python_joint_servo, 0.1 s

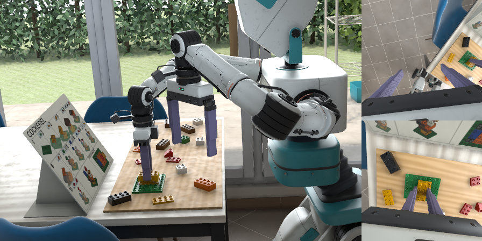R joints 106 4 -111 66 -67 79 61, 530 -9 45, 0 0 -100, -7 -100 0, 31. L joints 122 59 -86 104 -64 115 -90, 379 295 246, -1 0 -100, 62 -78 -1, 128. Torso joints 227. Base. Camera 387 1606 733, 1 -95 -30, -100 1 -7
right.servo_j([1.843, 0.075, -1.939, 1.149, -1.173, 1.381, 1.058])
right.gripper.move(0.031)
left.servo_j([2.127, 1.021, -1.509, 1.823, -1.123, 2.008, -1.563])
left.gripper.move(0.128)
torso.move(0.227)
base.move(0.000, 0.000, 0.000)

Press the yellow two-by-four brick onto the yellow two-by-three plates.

right.servo_j([1.839, 0.074, -1.941, 1.150, -1.176, 1.376, 1.060])
right.gripper.move(0.021)
